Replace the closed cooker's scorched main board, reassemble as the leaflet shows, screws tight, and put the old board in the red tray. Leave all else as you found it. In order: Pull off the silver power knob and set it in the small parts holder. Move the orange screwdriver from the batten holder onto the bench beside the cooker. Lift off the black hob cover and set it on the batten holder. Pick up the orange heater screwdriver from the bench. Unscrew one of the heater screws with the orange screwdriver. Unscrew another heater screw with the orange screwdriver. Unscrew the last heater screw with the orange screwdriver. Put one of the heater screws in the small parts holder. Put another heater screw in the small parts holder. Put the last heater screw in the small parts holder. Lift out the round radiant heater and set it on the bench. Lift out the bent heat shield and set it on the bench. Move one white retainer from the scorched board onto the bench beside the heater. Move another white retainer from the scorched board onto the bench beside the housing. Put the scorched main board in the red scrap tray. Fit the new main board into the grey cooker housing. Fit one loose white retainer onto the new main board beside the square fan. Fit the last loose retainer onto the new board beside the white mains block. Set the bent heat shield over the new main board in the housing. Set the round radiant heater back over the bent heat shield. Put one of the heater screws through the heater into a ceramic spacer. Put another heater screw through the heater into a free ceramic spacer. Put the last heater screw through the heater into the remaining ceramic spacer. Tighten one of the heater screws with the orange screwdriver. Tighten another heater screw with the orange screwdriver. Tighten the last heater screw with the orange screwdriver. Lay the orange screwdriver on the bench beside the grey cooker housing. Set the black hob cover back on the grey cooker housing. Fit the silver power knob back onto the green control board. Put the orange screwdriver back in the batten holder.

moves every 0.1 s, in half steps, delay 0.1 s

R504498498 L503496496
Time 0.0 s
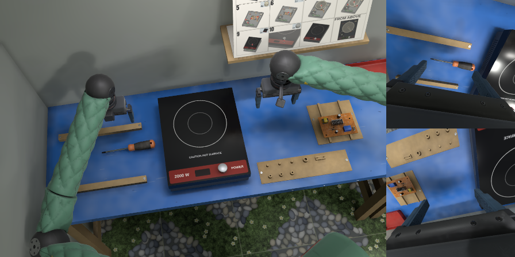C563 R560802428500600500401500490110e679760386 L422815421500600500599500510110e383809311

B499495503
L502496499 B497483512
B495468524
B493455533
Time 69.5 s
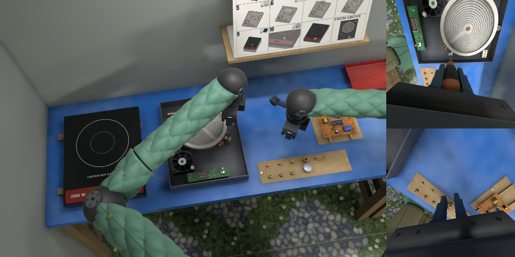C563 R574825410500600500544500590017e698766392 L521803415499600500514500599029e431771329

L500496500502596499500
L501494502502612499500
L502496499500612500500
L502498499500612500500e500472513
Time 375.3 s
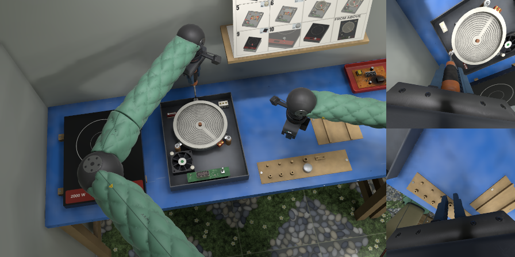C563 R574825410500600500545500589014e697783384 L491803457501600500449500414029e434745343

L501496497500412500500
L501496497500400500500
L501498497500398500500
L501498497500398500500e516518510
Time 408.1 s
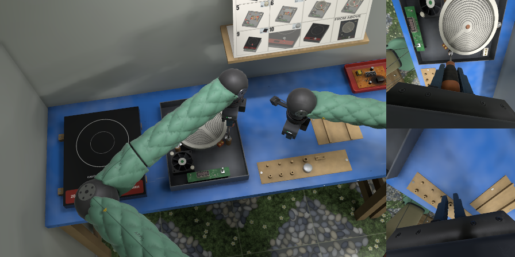C563 R574825410500600500545500589014e697783384 L521804415500600500525500597029e428762331

L499504498500616500500
L499504498500616500500e499480507
L501504497500616500500
L500504496500616500500
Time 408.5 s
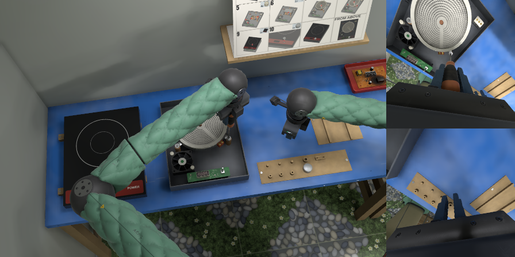C563 R574825410500600500545500589014e697783384 L521804415500600500588500547029e427757332

L500504496503616501500e498482505
L498504496502618499500
L499504498500616500500
L499504498501614502500e505484511
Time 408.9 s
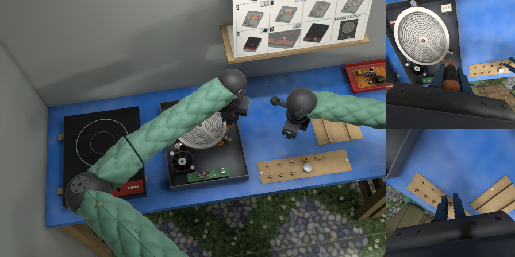C563 R574825410500600500545500589014e697783384 L521804415501600500594499466029e425752332

L501504497501614502500
L501504497501618502500
L501504497500616500500e505488509
L499504498502614499500
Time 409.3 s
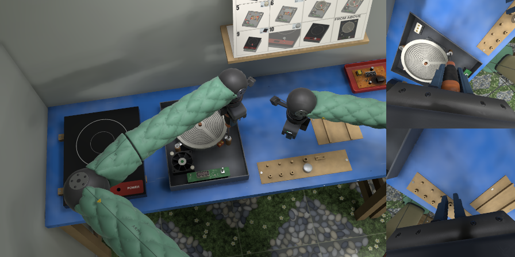C563 R574825410500600500545500589014e697783384 L521804415500600500539500408029e425748333

L499504498502616499500e504488507
L501504497502616499500
L501504497503616501500
L501504497503614501500e504488507
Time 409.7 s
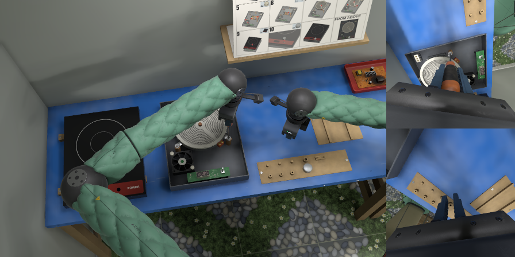C563 R574825410500600500545500589014e697783384 L521804415500600499459500409029e425744333

L502504499500616500500
L500504500500616500500
L501504497502608499500e506492508
L501504497502570499500
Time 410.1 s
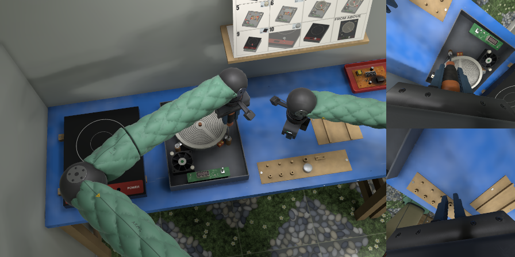C563 R574825410500600500545500589014e697783384 L521804415500600499405500468029e425741334

L501504497502528499500
hold
hold
L501496497
L501488497502498499500
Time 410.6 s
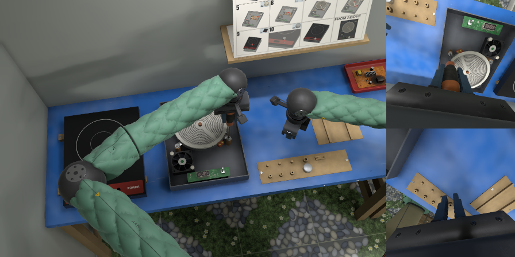C563 R574825410500600500545500589014e697783384 L521804415500600499401500488029e425739334

L501486497502484499500
L501490497500464500500
L500496496500432500500
L500496496500402500500e507512505
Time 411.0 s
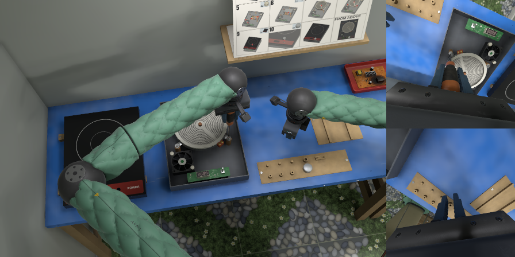C563 R574825410500600500545500589014e697783384 L521803415500600499404500470029e424739334

L499498498500388500500
L499498498500386500500
L501498497500388500500
L501496497500388500500e510518506
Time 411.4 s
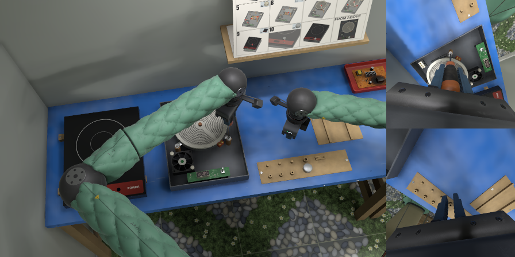C563 R574825410500600500545500589014e697783384 L521803415501600500455500411029e424742333

L501496497498386501500
L499496498498384501500
L501498497500386500500e508524503
L501498497500384500500
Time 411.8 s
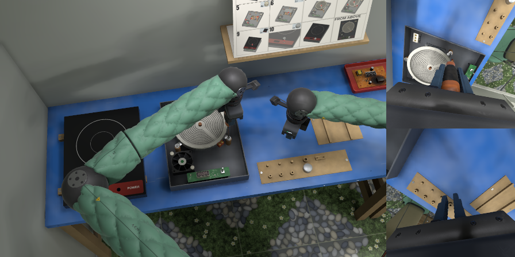C563 R574825410500600500545500589014e697783384 L521803415500600500536500407029e425746333

L500496496500386500500e509518504
L501496497500386500500
L501498497500388500500
L501500497500388500500e511524504
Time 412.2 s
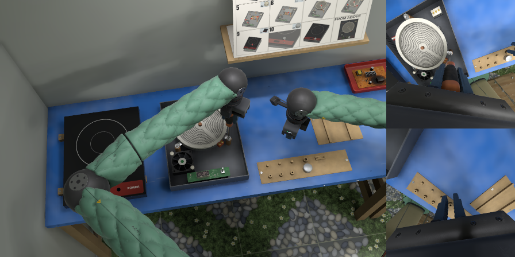C563 R574825410500600500545500589014e697783384 L521803415500600500593500463029e425749333

L501496497500388500500
L501496497500388500500
L501498497500386500500e512524505
L500498500501386502500
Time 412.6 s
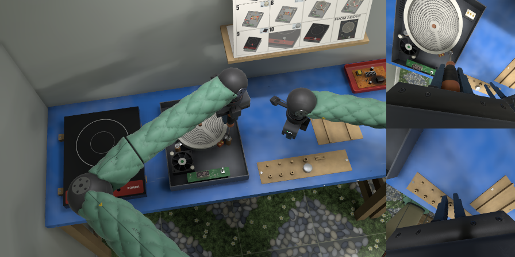C563 R574825410500600500545500589014e697783384 L521803415500600500590500543029e426754332

L499496498500386500500
L501496497500388500500
L501496497500386500500e513524503
L501500497500394500500
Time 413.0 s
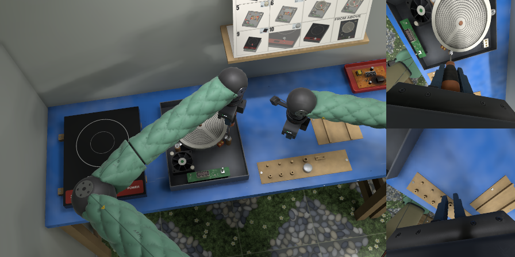C563 R574825410500600500545500589014e697783384 L522803415500600500530500595029e427759331

L499506498500430500500
L499512498501478502500
L499508498501514502500
L501504497500538500500
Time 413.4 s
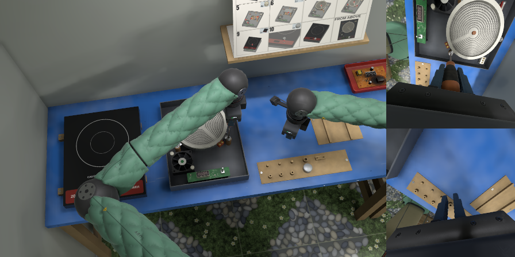C563 R574825410500600500545500589014e697783384 L522804415499600500491500600029e428762331

L499504498500570500500e502488508
L499504498500598500500
L498504496500612500500
L500504496500614500500e496476506
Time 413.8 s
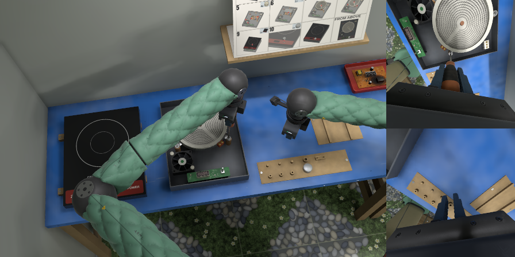C563 R574825410500600500545500589014e697783384 L522804415500600500545500589029e427759332

L499504498500614500500
L499504498500616500500
L501504497500618500500
L501504497503614501500e502482508
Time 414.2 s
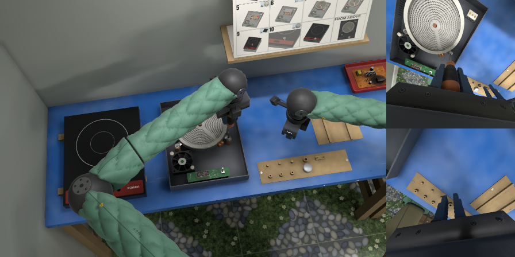C563 R574825410500600500545500589014e697783384 L521804415500600500596500527029e426754332

L501504497503614501500
L499504498500616500500
L499504498500616500500e501486506
L499504498500618500500
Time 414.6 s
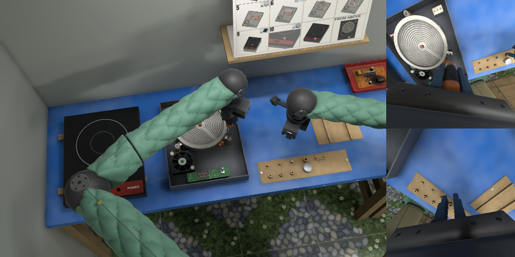C563 R574825410500600500545500589014e697783384 L521804415500600500585500448029e425750333

L501504497503614501500
L501504497503618501500e504488507
L499504498502616499500
L499504498500616500500e505486509
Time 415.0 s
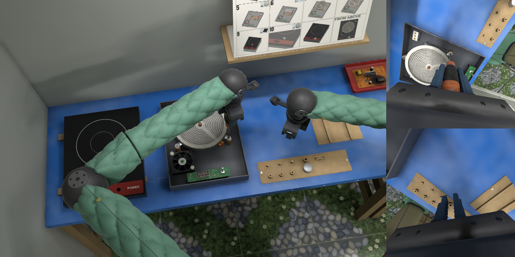C563 R574825410500600500545500589014e697783384 L521804415500600500520500402029e425746333

L501504497502616499500
L501504497502614499500
L501504497502616499500e506492508
L502504499500616500500
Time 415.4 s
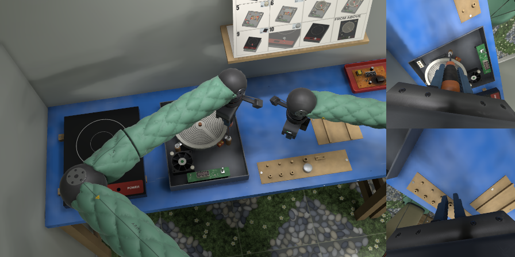C563 R574825410500600500545500589014e697783385 L521804415500600499442500419029e424743334

L501504497500616500500
L501504497502610499500e506492508
L501504497502572499500
L501504497502530499500
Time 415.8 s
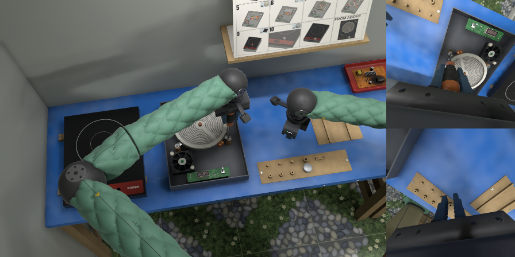C563 R574825410500600500545500589014e697783384 L521804415500600499401500483029e425739334

hold
hold
L501496497
L501488497500498500500
L501488497500484500500
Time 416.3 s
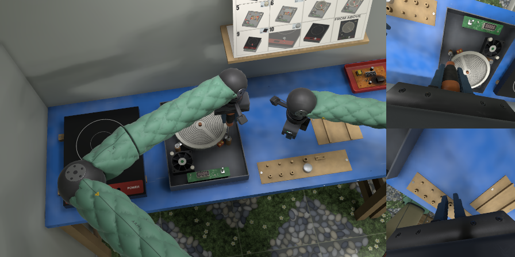C563 R574825410500600500545500589014e697783384 L521804415500600500401500488029e424739334

L501490497500464500500
L500496496500432500500
L498496496500404500500e507512505
L499498498500390500500
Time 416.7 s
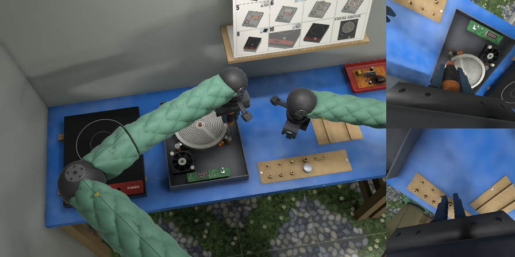C563 R574825410500600500545500589014e697783384 L521803415500600500408500462029e424739334

L500496500500386500500
L501498497500386500500e510520506
L501496497500386500500
L500496496500386500500
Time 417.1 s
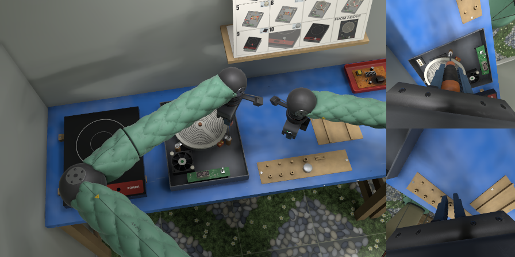C563 R574825410500600500545500589014e697783384 L521803415500600500464500407029e424742334

L500498496500386500500e509520504
L499498498500386500500
L501496497500388500500
L501498497500384500500e509522504
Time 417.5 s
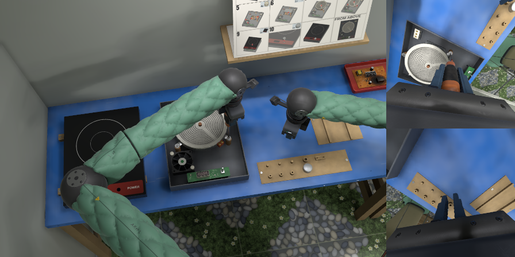C563 R574825410500600500545500589014e697783384 L521803415500600500544500410029e424745333

L501498497500386500500
L501496497500388500500
L501496497500386500500e512522505
L501498497500384500500
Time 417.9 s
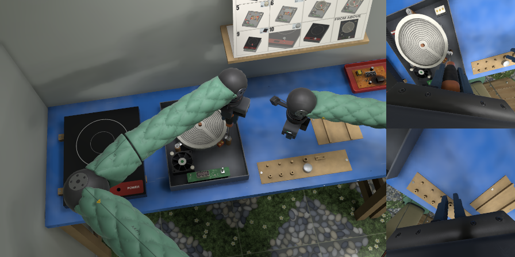C563 R574825410500600500545500589014e697783384 L521803415500600500596500472029e425749332

L502496499500386500500
L501498497500388500500e512524505
L499496498500388500500
L499496498500386500500
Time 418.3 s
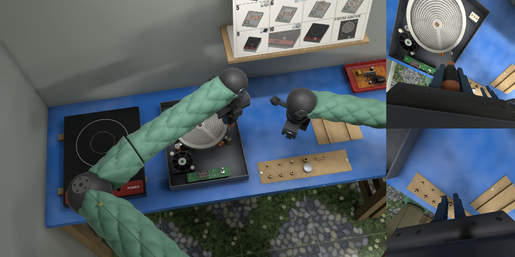C563 R574825410500600500545500589014e697783384 L522803415500600500585500552029e426753332

L501498497500386500500e510524502
L501498497500388500500
L501498497500394500500
L501506497500430500500
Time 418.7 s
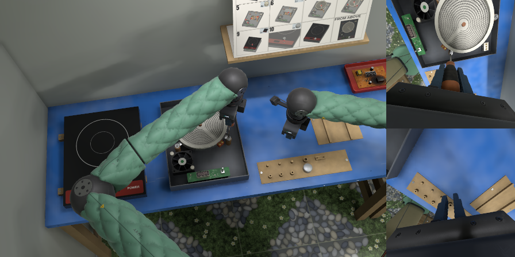C563 R574825410500600500545500589014e697783384 L521803415500600500520500598029e427758332

L499512498501476502500
L499508498501514502500
L499504498500538500500e504492507
L499504498500570500500
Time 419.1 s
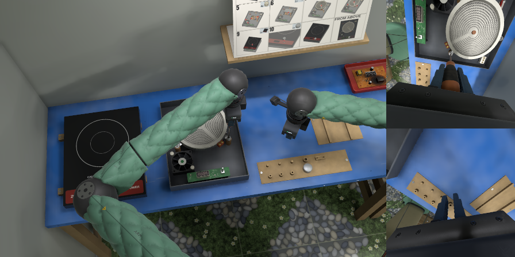C563 R574825410500600500545500589014e697783384 L522804415500600500491500600029e428761331

L499504498500598500500
L499504498500614500500e499480507
L499504498500614500500
L500504496501616502500
